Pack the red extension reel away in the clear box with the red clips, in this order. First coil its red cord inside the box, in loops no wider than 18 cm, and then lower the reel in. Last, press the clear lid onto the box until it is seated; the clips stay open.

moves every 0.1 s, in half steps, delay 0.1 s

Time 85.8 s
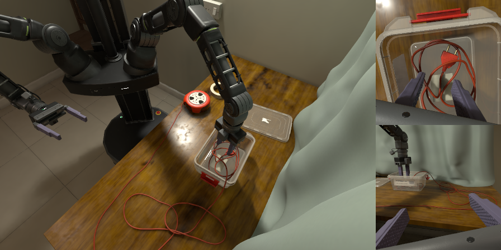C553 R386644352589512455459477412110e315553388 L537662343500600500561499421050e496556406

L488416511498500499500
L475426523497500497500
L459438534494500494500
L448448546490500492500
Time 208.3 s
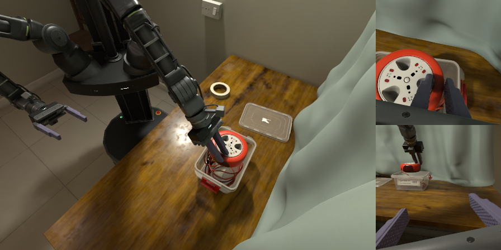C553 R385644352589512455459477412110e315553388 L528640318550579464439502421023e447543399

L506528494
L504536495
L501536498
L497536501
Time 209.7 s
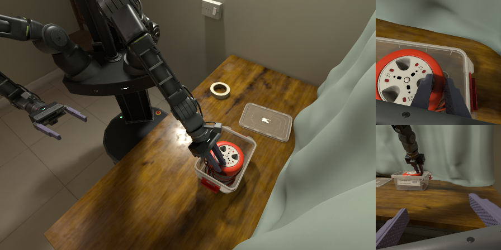C553 R385644352589512455459477412110e315553388 L529657316550579464439502421023e450552391

L501508503
L501508503
L499508502
L499508502
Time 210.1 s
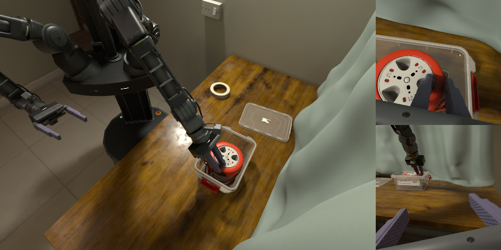C553 R385644352589512455459477412110e315553388 L529659316550579464439502421023e450553390

L501510503
L501510503
L499508502
L499508502
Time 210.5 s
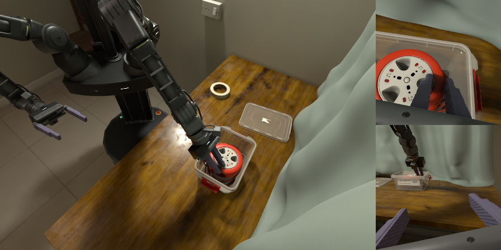C553 R385644352589512455459477412110e315553388 L529662316550579464439502421023e450555389

L501508503
L501508503
L500510500
L501512503
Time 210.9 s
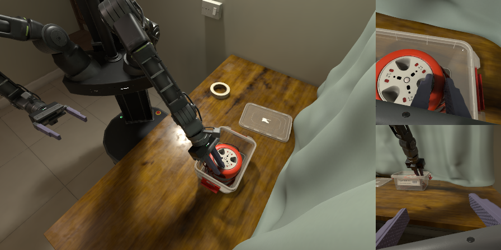C553 R385644352589512455459477412110e315553388 L529663316550579464439502421023e450555388

L501512503
L499512502497502501500
L499512504
hold
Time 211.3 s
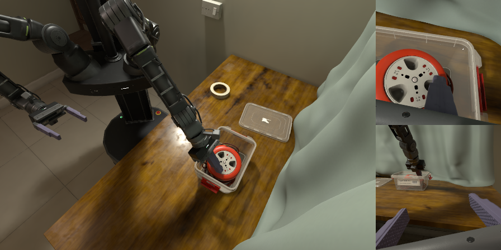C553 R385644352589512455459477412110e315553388 L529666316550578463439502421000e451557387

hold
L501500503500500500500
hold
L499500502
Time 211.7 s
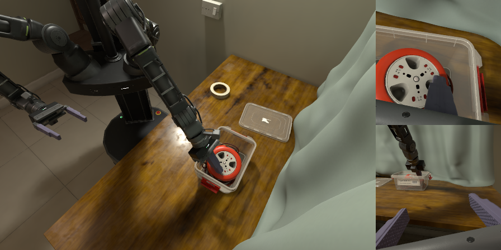C553 R385644352589512455459477412110e315553388 L529666316550578462438501421000e451557387

hold
hold
L499488502
L499476502500500500512
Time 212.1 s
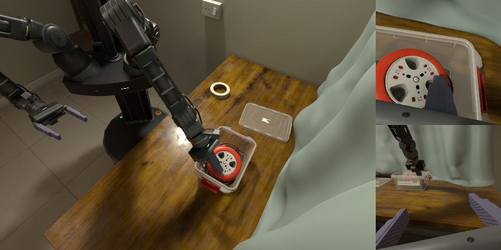C553 R385644352589512455459477412110e315553388 L529665316550578462439501421000e451557387

L499464502
L502458505499498502500
L507446515496492505500
L516440533491482507500
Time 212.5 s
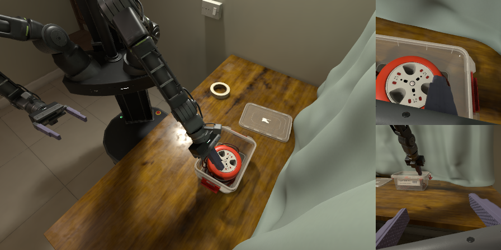C553 R385644352589512455459477412110e315553388 L529657316550578462439500420000e450553390

L530452565485468514500
L545470592480456521500
L551482604477450524500
L551486604476448521500
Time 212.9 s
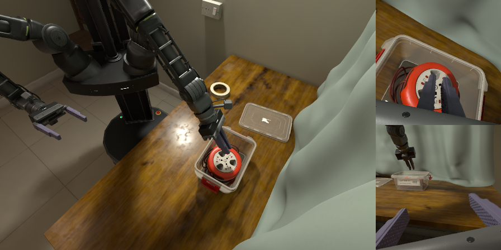C553 R385644352589512456459477412110e315553388 L538648335550580466468480407012e455541402

L549486602476448519500
L548488601476448519500
L549490602476448519500
L549492602477448517500
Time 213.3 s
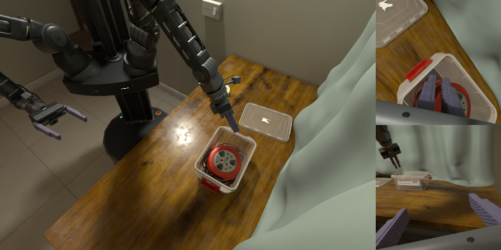C553 R385644352589512456459477412110e315553388 L549646357550582471510461409012e462534412

L548502599479450518500
L545516596480452516500
L544532593480456516500
L539544588481460517500
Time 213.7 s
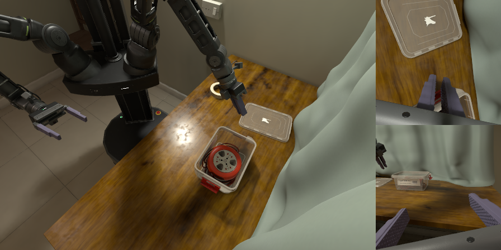C553 R385644352589512456459477412110e315553388 L558648375549583475543452424012e469532419

L536544580485464514500
L533542571485470512500
L528538565486472510500
L528532560489474509500
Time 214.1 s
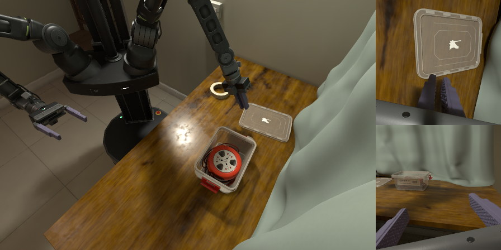C553 R386644352589512456459477412110e315553388 L567659393546586477568449447012e487535431

L523530555489476509500
L522530552489478509500
L515518537494486506500
hold
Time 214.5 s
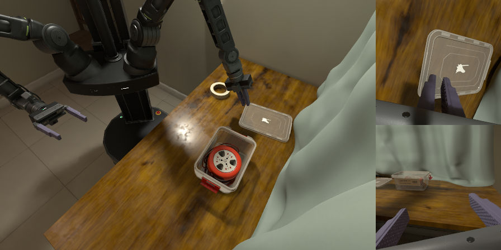C553 R386644352589512456459477412110e315553388 L571665404545587478578450462012e495538439

hold
hold
hold
hold
L499524502
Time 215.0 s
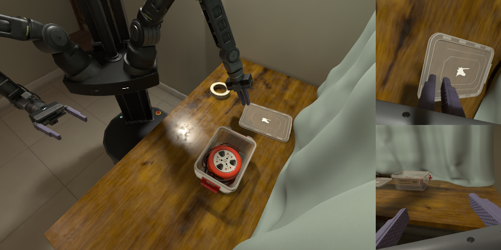C553 R386644352589512455459477412110e315553388 L571665403544587478578451462012e495538438

L499548502
L501556504
L499554502498500499500
L498546499
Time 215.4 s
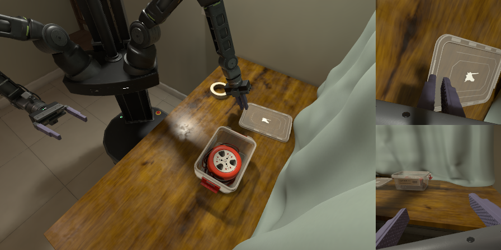C553 R386644352589512455459477412110e315553388 L571675404544587479578451461012e502543441

L498530499
L498518499
hold
L499504502
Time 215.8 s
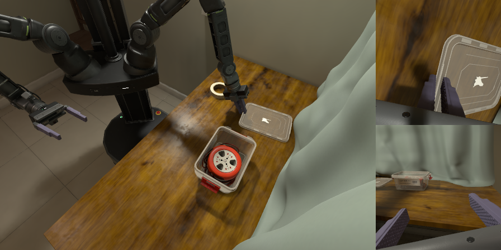C553 R385644352589512455459477412110e315553388 L571681403545587478578450462011e508548443

hold
hold
L499504502500500500488
hold
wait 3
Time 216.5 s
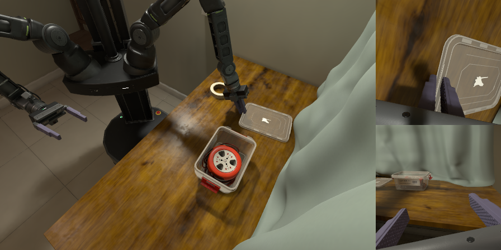C553 R385644352589512455459477412110e315553388 L571681403545586478578450462003e508549444

hold
hold
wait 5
L494490504
L490472509
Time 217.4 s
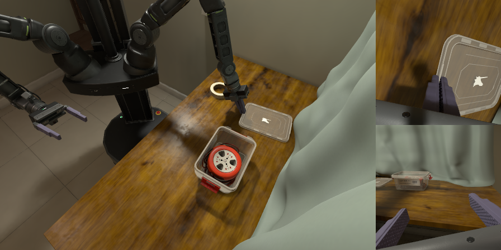C553 R386644352589512455459477412110e315553388 L571681404545587478578450462002e507548444

L488454511
L485448514
L490464509
hold
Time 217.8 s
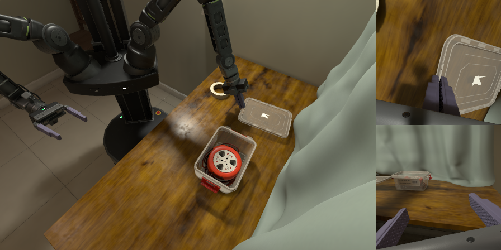C553 R385644352589512455459477412110e315553388 L569672406545587478578450462002e500541445

L499500502
hold
L499494502
L494480504500502500500
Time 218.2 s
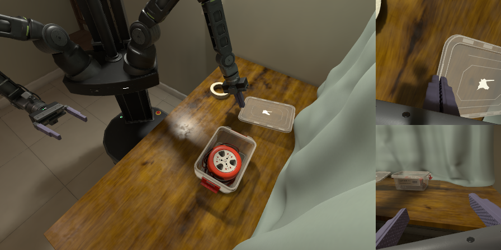C553 R386644352589512455459477412110e315553388 L569672406545587478578450462001e500541445

L489464507500504500500
L489456509500504500500
L489458507502504501500
L490462505502506501500
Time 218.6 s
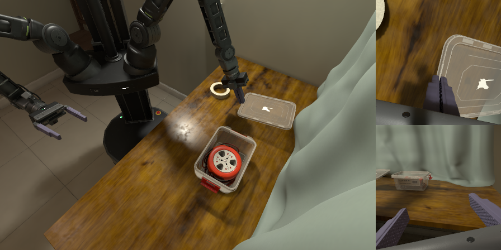C553 R386644352589512455459477412110e315553388 L566663407544587477577451459001e493535444

L490464505500506500500
L489464507499504502500
L488462504501510503500
L482460498502524501500
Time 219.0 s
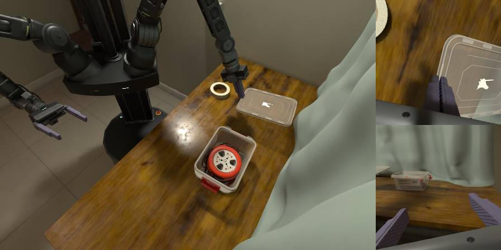C553 R386644352589512455459477412110e315553388 L564656408541588475576452456001e487532445

L477458494502536501500
L472464490501542503500e495504587
L471468486502542501500e498508573
L464476475502544501500
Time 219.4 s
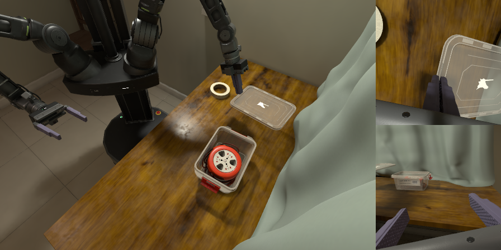C553 R386644352589512456459477412110e315553388 L559649406532588466561453436001e484531460

L458480469502544501500
L451486458501544503500
L449492453501544503500
L447494450501544503500
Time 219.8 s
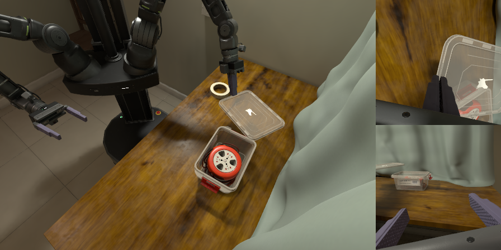C553 R386644352589512455459477412110e315553388 L549645398519589459537455419001e485533469

L446494448500544500500
L451496447496542499500
L459498448496542501500e535522504
L474498447496544501500
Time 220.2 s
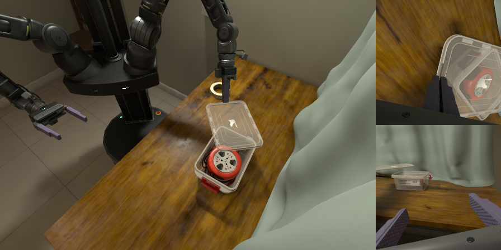C553 R385644352589512455459477412110e315553388 L538645386504589455508455411001e489535469

L491500442498544499500
L506502439498544499500
L518504436498542499500
L527508440497542501500
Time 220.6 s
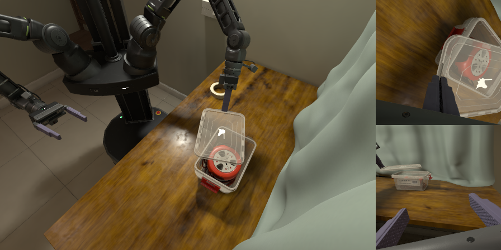C553 R386644352589512455459477412110e315553388 L538645373488589455478454414001e502544467

L533510442496538501500
L535512449494526500500
L537512454491516501500
L540512459489512502500
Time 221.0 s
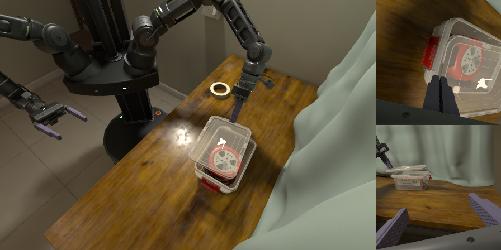C553 R386644352589512455459477412110e315553388 L546649360475587457457450424001e519565457

L538512464490510503500
L522506480494506500500
hold
hold
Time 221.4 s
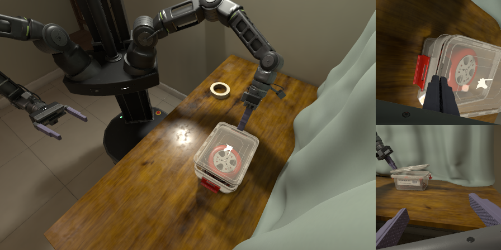C553 R386644351589512455459477412110e315553388 L552651355472585455454447429001e523573453

hold
L499496502499500502500
hold
L498500499503500499500
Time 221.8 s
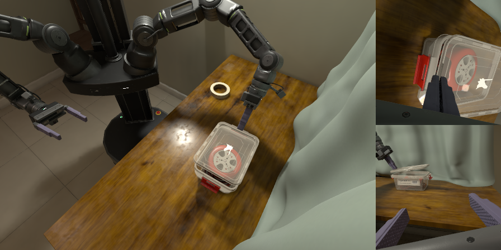C553 R386644352589512455459477412110e315553388 L552651355472584454454446429001e523573453

L498504499506500496500
L498504499508500494500
L498504499509500493500
L500504500509500493500
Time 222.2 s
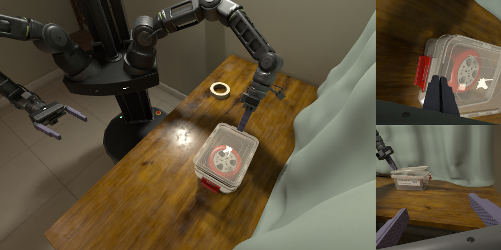C553 R386644352589512455459477412110e315553388 L552652354475588460452453426001e523571450

L498504499509500493500
L498502499506500494500
hold
L499498502
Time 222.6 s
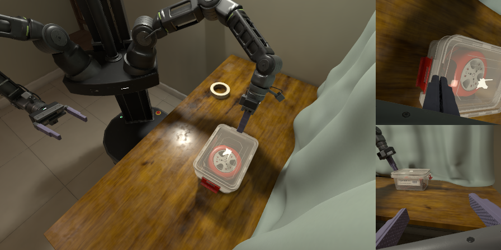C553 R386644352589512455459477412110e315553388 L552653354479591464451458424001e522570448

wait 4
L497496501
hold
L497496501
hold
hold
L497498501
L497502501502500501500
L499504504
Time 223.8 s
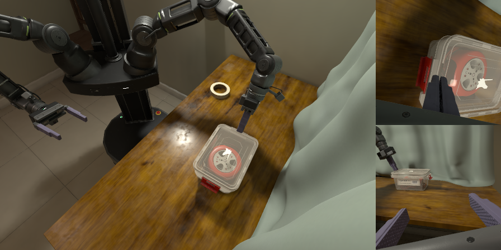C553 R386644352589512455459477412110e315553388 L552653354479591464451458424001e522570447

L499506504
L499506502
L497506501
L497506501
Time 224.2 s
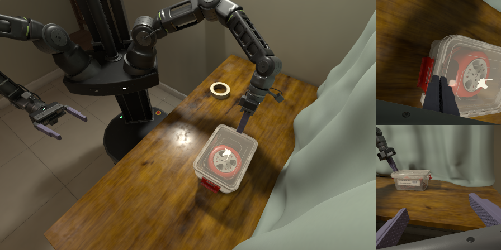C553 R386644352589512455459477412110e315553388 L552655354479591465451459423001e522571447

L497498501
hold
hold
hold
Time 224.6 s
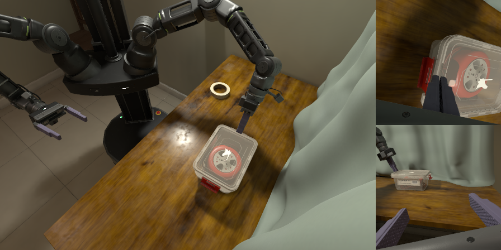C553 R386644352589512455459477412110e315553388 L552655354479591465451459423001e522571447

hold
hold
L496496499500500500511
L495494496
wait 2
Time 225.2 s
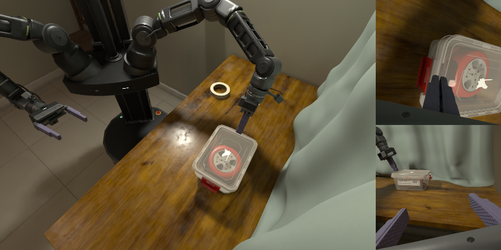C553 R386644351589512455459477412110e315553388 L551655353479591465451459423001e522571447

hold
L499494502
L496478499
L492464493501498496487
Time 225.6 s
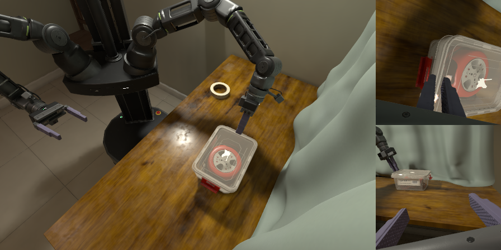C553 R386644352589512455459477412110e315553388 L551653353479591465451459423012e522570447

L481466474511498487500
L467478455522498478500
L456486436529498472500e478486416
L454492431530498468500e481510407
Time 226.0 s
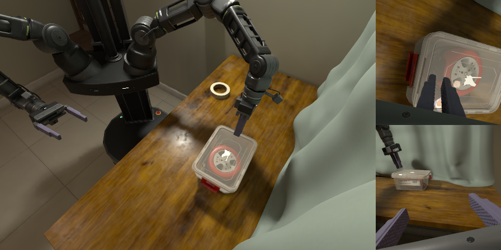C553 R386644351589512455459477412110e315553388 L545648344492597478447477418004e518565435

L458502437524498472500e484524412
L465512448517498482500e487534428
L472524459508498490500e492534449
L479530469
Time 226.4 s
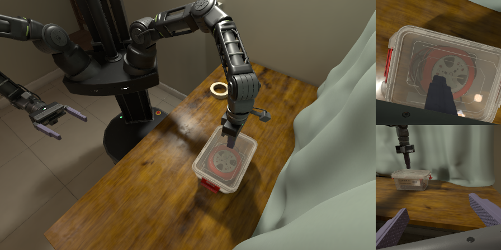C553 R386644352589512455459477412110e315553388 L538650333506599491447496415000e515569422

L489520483
hold
hold
hold
hold
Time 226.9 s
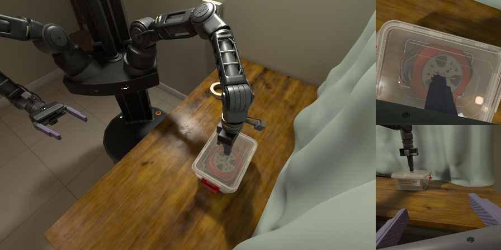C553 R385644352589512455459477412110e315553388 L536654329507599492447497415000e515573417

hold
L501500503
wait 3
L497498501
L494502498
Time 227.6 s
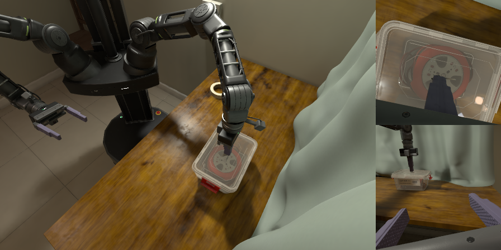C553 R386644352589512455459477412110e315553388 L536654330507599491447496415000e515573417

L493504495
L495506496
L496506499
L497504501
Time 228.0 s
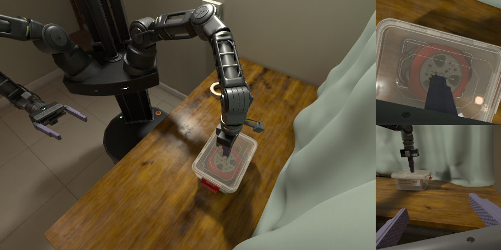C553 R386644352589512455459477412110e315553388 L535655328507599492447497415000e515574417

L499504502
L499506502
L499498502
hold
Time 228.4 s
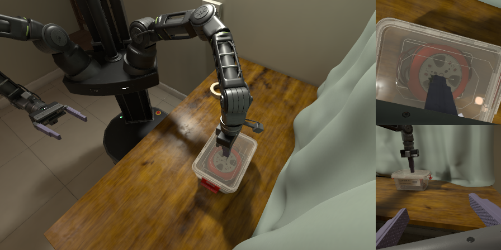C553 R385644352589512455459477412110e315553388 L535655328507599491447496415000e515574416

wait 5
L499500502
L499502502
L501504503
L501506504
L502506505
L504504508
L506504508
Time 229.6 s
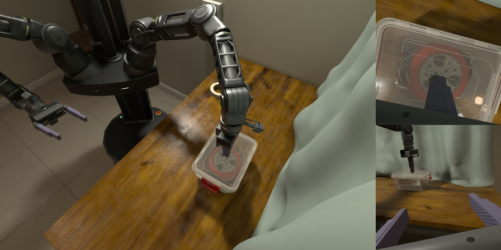C553 R385644352589512455459477412110e315553388 L535655328507599491447496415000e515574417

L506504508
hold
hold
hold
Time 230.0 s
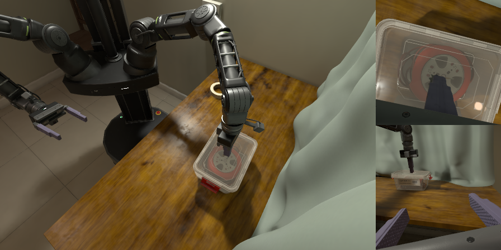C553 R386644352589512455459477412110e315553388 L536656329507599491447496415000e515574417

L501502504
L501502504
L501500503
L503502503
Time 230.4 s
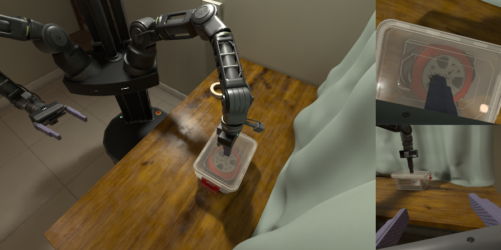C553 R386644352589512455459477412110e315553388 L536657330507599491447496415000e515574418

L502504505
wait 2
L502506505
L501510504
L501514503
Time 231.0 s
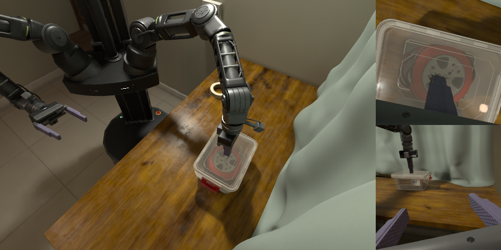C553 R385644352589512455459477412110e315553388 L536657330507599491447496415000e515574418

L501518503
L502520505
L502524505
L502528505
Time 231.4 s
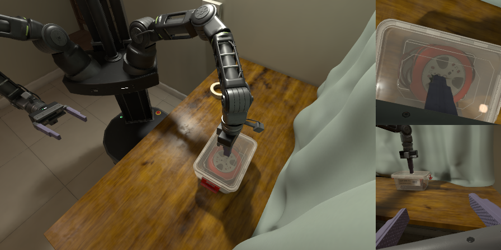C553 R385644352589512455459477412110e315553388 L536657330507599491447496415000e515575418

L502532505
L501500503500500500500
L503500503
L501502503500500500500
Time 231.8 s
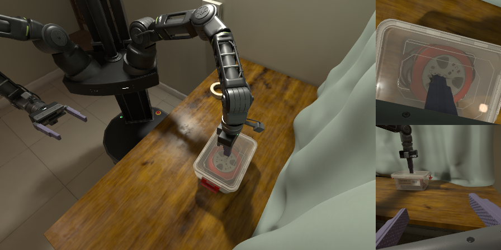C553 R386644351589512455459477412110e315553388 L536657330506599491447496415000e516575418

hold
hold
hold
L497468508
L493434514500500500540
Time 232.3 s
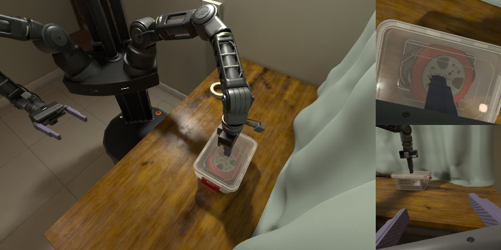C553 R386644351589512455459477412110e315553388 L536656330506599491447496415000e516575418

L474426527496500499540
L455438546494500498540
L443448561495500496540
L436456569494500498540
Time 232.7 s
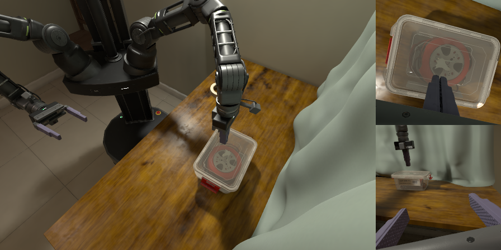C553 R386644352589512456459477412110e315553388 L530642337508599488447494415005e514564427

L433460570494502498540
L437462567494502498540
L443466561494500498538e432422557
L449468554496500499500e415422545
